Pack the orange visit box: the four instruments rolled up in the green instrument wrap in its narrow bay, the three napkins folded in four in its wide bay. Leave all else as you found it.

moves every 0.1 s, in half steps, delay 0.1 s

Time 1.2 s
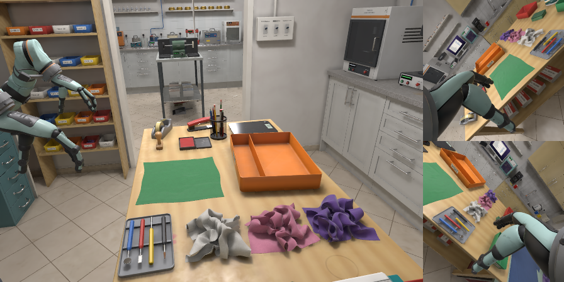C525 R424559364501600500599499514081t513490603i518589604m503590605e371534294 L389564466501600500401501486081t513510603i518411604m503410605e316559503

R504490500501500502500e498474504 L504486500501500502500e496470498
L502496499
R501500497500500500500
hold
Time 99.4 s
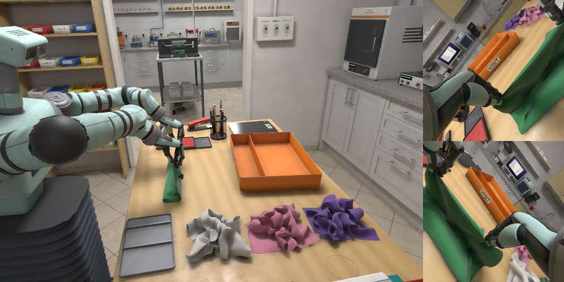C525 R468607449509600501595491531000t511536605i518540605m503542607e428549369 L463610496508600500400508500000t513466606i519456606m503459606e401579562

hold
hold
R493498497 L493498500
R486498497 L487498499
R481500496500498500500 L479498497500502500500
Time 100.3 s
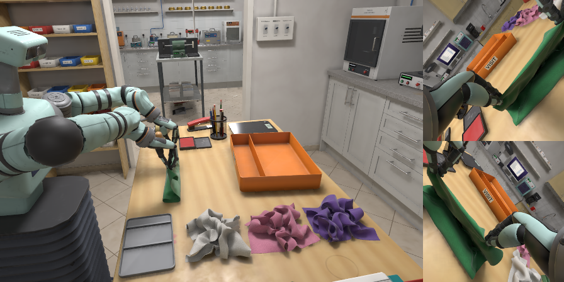C525 R462608448508600502594491532000t511536605i518540605m503542607e427549367 L458611495508600500400508501000t513466606i519456606m503459606e400579563

R478506495500498500500 L479504497500504500500
R478506495501498502500 L477504498
R478506495 L479506497500502500500
R478508495500496500500 L479506497500504500500
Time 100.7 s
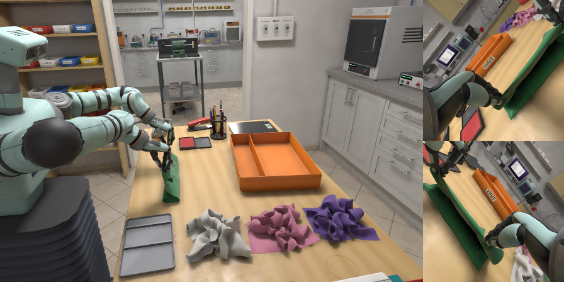C525 R458610447508600503594492533000t511536605i518540605m503542607e427549366 L453613494509600500400509503000t513466606i519456606m503459606e398580565

R479510497500494500500 L480508499500504500500
R479510497 L482510497500504500500
R481512496500496500500 L482510497500504500500
R481516496500496500500 L482512497500504500500
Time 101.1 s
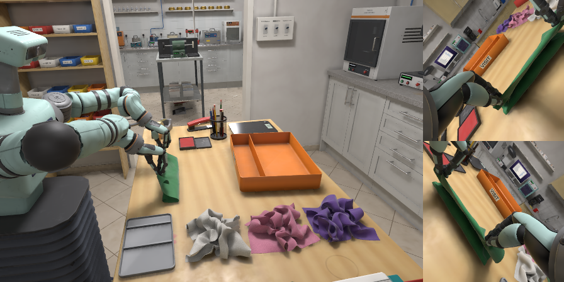C525 R453613447508600503593491536000t511536605i518540605m503542607e427550365 L449615494509600499401509506000t513466606i519456606m503459606e397581566

R481516496500496500500 L485514498500504500500
R482516497500494500500 L486514500500504500500
R485516498500494500500 L486514500500504500500
R486518497 L487514499500504500500
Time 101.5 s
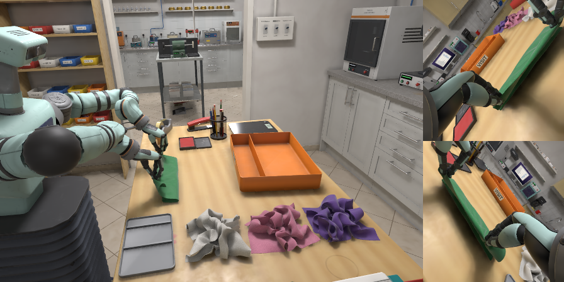C525 R450617446508600503591491539000t511536605i518540605m503542607e427552364 L446619494509600499401509509000t513466606i519456606m503459606e395583567

R486518497498496501500 L487516499501504502500
R489520498 L487518499501504502500
R489520498 L489516498501504502500
R489520498501496502500 L492518498
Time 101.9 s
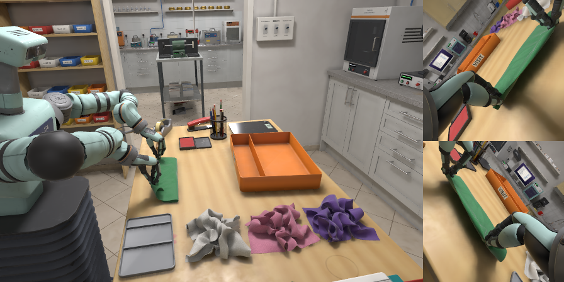C525 R448622446507600503591492541000t511536605i518540605m503542607e428555364 L444623493508600499401508512000t513466606i519456606m503459606e394586568

R492520498499496503500 L493518500501502502500
R496520498498498501500 L496518500
R499520498 L497518499500502500500
R499518498 L498514501
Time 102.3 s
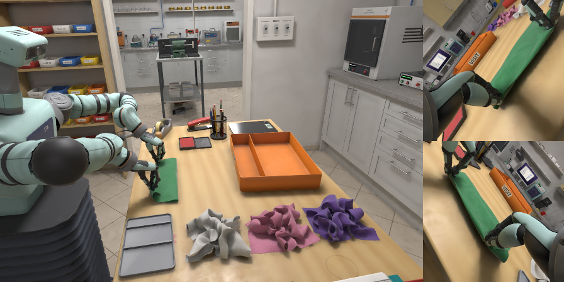C525 R446627446506600503590493543000t511536605i518540605m503542607e429558364 L443627493507600499401507514000t513466606i519456606m503459606e393588568

R499512498 L500510500
R499504498 L500504500
hold
hold
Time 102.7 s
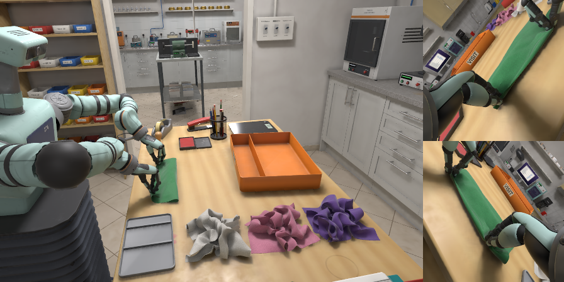C525 R447629446506600503590493543000t511536605i518540605m503542607e429560365 L443629493507600499401507514000t513466606i519456606m503459606e393590568

hold
hold
hold
hold
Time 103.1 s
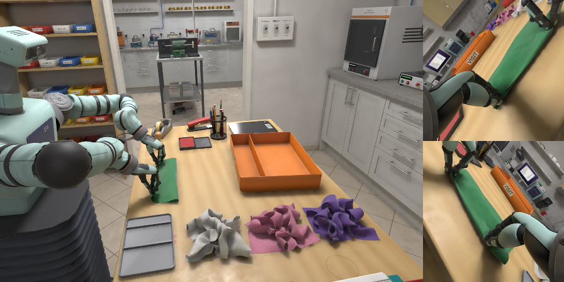C525 R447629446506600503590493543000t511536605i518540605m503542607e429560365 L443629493507600499401507514000t513466606i519456606m503459606e393590568

hold
hold
hold
hold
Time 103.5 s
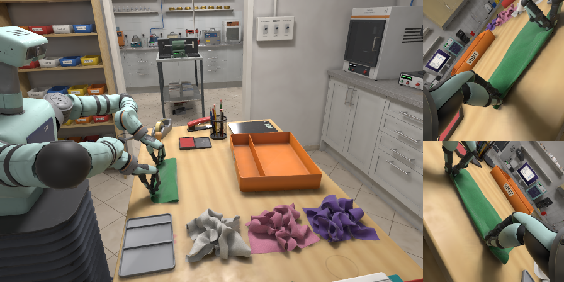C525 R447629446506600503590493543000t511536605i518540605m503542607e429560365 L443629493507600499401507514000t513466606i519456606m503459606e393590568

hold
hold
hold
hold
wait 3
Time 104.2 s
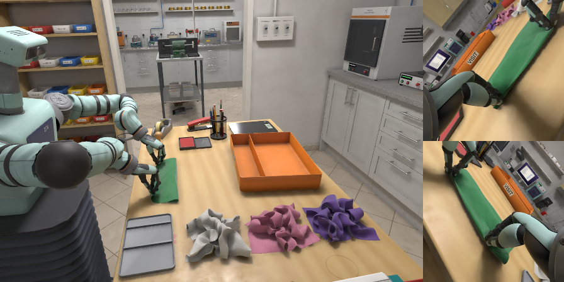C525 R447629446506600503590493543000t511536605i518540605m503542607e429560365 L443629493507600499401507514000t513466606i519456606m503459606e393590568

hold
hold
Rt504521491i498487494m501491495 Lt500487496i498507497m500504498
R496496498t503509496i499498498m501499497 L496496500t500496498i498501499m500497499
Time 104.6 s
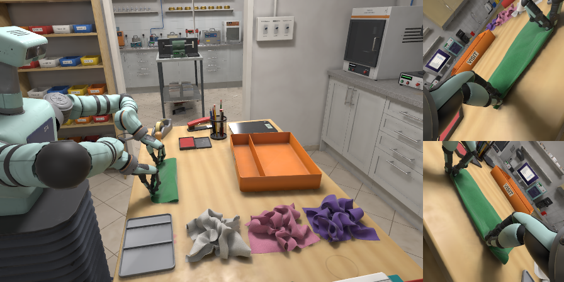C525 R447629446506600503590493543000t511536605i518540605m503542607e429560365 L443629493507600499401507514000t513466606i519456606m503459606e393590568

R493496497t502495499i500511501m501510499 L493494500t500505499i499493500m500489500
R493496497t502489499i500515501m501512499 Lt500508499i500490500m500487500
R494494499t503487500i500517500m501510499 L494496499t500510499i500489499m500490500
R496494500t501491500i500509499m501504499 L494496499t500506499i500494499
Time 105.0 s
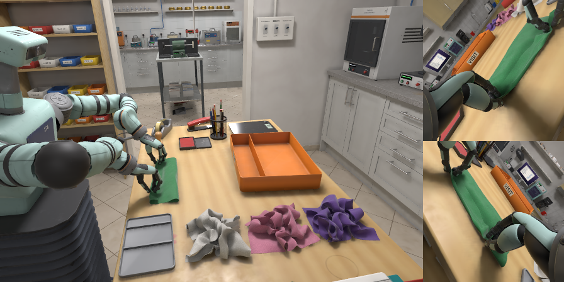C525 R446629445506600503590493543008t512530604i518550606m503552606e429559365 L442629493507600499401507514009t513471605i518450606m503449606e393590568

Rt500497501i500501500
hold
Rt500501500 Li500501500
hold
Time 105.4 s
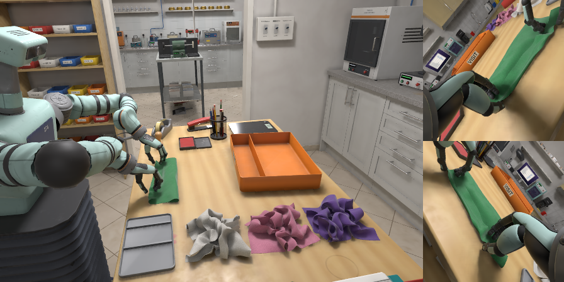C525 R445629445506600503590493543017t513525605i518554606m504554605e429559365 L442629493507600499401507514016t513475604i518446605m503446605e393590568

hold
hold
hold
L498496497
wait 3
R494492499t500494500i500506500m499506500 L497490499t499506501i500493500m500494500
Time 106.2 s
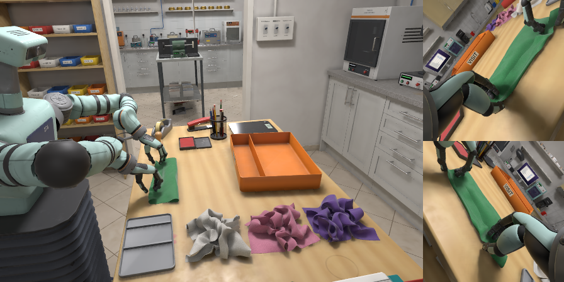C525 R446629445506600503590493543016t513525604i518554606m504554605e429559365 L442629493507600499401507514016t513475604i518447605m503446605e393590568

R494484499t500488500i500511500m499511500 L494484499t499512501i500487500m500488500
R494478499t500487500i500513500m500513501 L494478499t500513500i500487500m500488500
R494474499 L494474499
R497472499503500501500m500504500 L497472499498498501500
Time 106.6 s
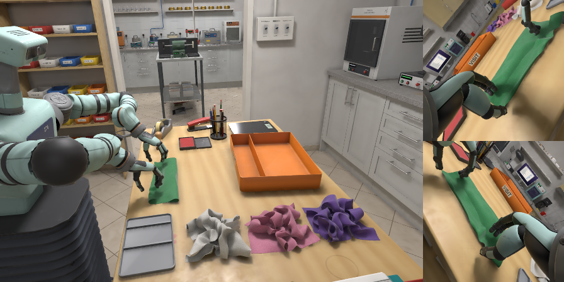C525 R445625445506600503590493543039t513514604i518565606m503565605e429557364 L442625493507600499401508514039t513486605i518434605m503435605e393588568

R501472502504502502500 L502472496496498500500
R509474506507506503500 L510474489493496500500
R519476511509508504500 L518476479489496502500
R532476517510508505500 L527476471489496502500
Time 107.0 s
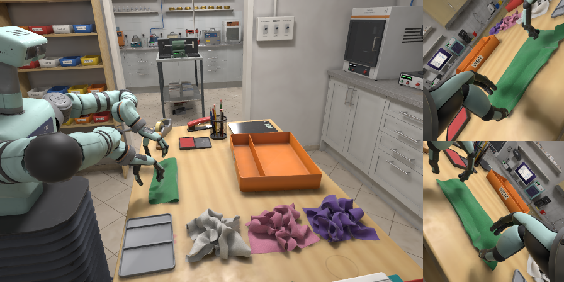C525 R446620447505600506591493540044t513511604i518568606m503568605e427555363 L443620491507600495401507512044t513489604i518433605m503433605e394585568

R538478523512508504500 L535476466489494502500
R534482523508506502500 L532480468491494501500
R525486517506504501500 L523486476493496500500
R513490509 L510490486
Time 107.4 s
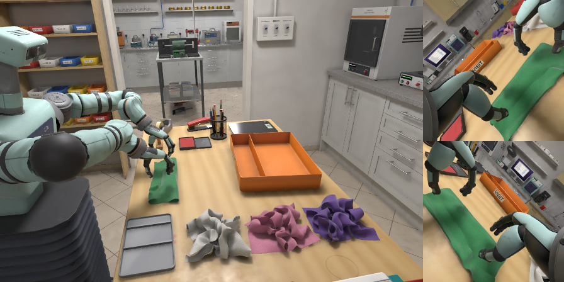C525 R454616451502599513593494535044t513511604i518568606m503568605e428555365 L450616484505599488400506507044t513489604i518433605m503433605e400584562

hold
R497496499502500499500
L497498499
R499496498 L499498498t500502500i500498500m500497500
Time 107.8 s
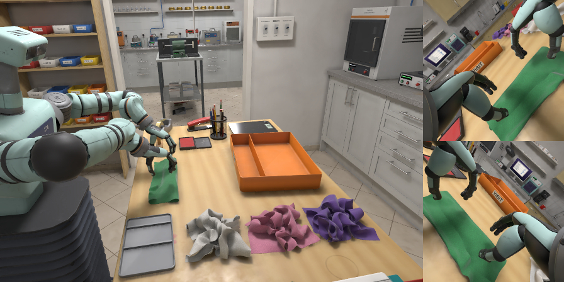C525 R455616452502599514594493534044t513511604i518568606m503568605e429556365 L451616483505599487400506507044t513489604i518433605m503433605e402584561

R498492489498500501500 L504498488502498499500t500505500i500495500m500494500
R498486478 L509498477503496501500
R498478463497498502500 L513500465506492501500
R498472452494498502500 L518504458506490501500
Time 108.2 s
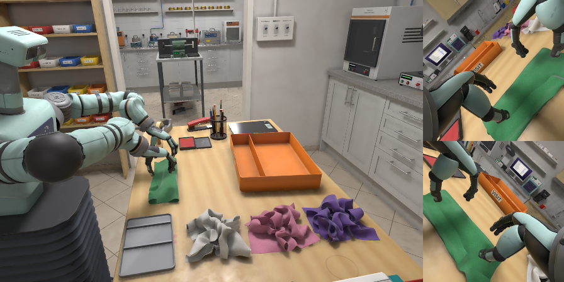C525 R455614449501599513594494535044t513511604i518568606m503568605e427555363 L453616480505599489400506505052t513493604i518428605m503428605e404584558

R498472449493498504500 L518504458506490501500
R500472448493498504500 L516506461507488500500
R501470450495498503500 L512508471507488500500
R499470451494496502500 L508508479506490501500
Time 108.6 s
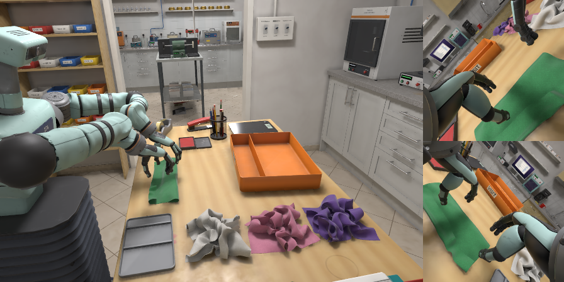C525 R455609439499600509593498536044t513511604i518568606m503568605e421551354 L457618472505600494400505497054t513494604i518428605m503427605e412583547

R498472452493494500500 L504510483504492502500
R499472451492492498500 L504512488504494502500
R502470451492490498500 L504514491503496501500
R501472454493490497500 L500516493503496501500
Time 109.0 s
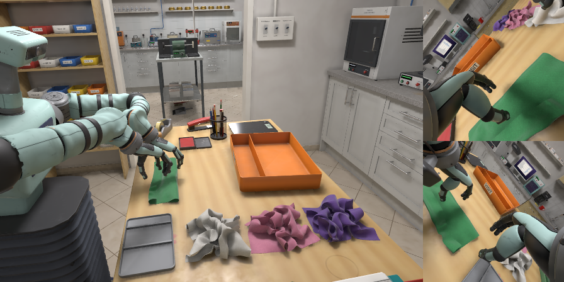C525 R456602426499600504591499542044t513511604i518568606m503568605e412549345 L459621468503600498400503491054t513494604i518428605m503427605e415582540

R500478462494492499500 L500514496503496501500
R499482472496494498500 L499510498503496501500
R499488487
L497500502
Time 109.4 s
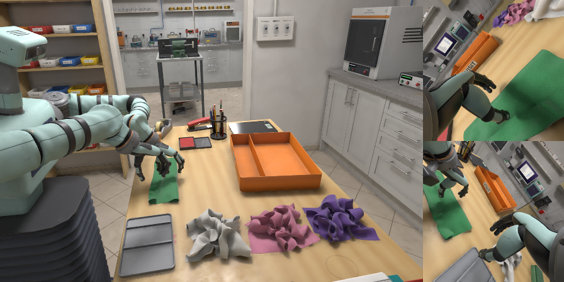C525 R456599418501600501588499547044t513511604i518568606m503568605e405548339 L459625467502600500401502488054t513494604i518428605m503427605e416584537

R498498504498500501500
hold
R498496501 L498496501
hold
